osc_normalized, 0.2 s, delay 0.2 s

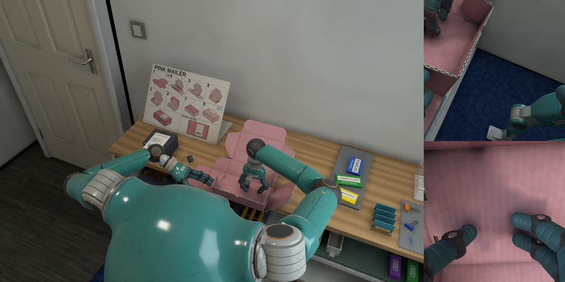R 476 -33 840, 6 0 -100, 0 100 0, 35, tips 0 -26 145, 12 24 146, -12 26 146. L 346 121 896, -2 -88 -48, -94 -15 31, 126, tips 0 73 145, 12 -73 146, -12 -72 147. Base. Camera -424 -283 1890, 68 33 -65, 42 -91 -1

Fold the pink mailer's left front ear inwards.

[0.000, 0.000, 0.000, 0.000, 0.000, 0.000, 0.25, 0.000, 0.000, 0.000, 0.000, 0.007, 0.000, 0.000, 0.000, 0.000, -0.056, -0.104, -0.051, 0.002, -0.001, -0.006, -0.99, 0.000, 0.007, -0.001, 0.000, 0.000, 0.000, 0.000, 0.000, 0.000, 0.000, 0.000, 0.000]
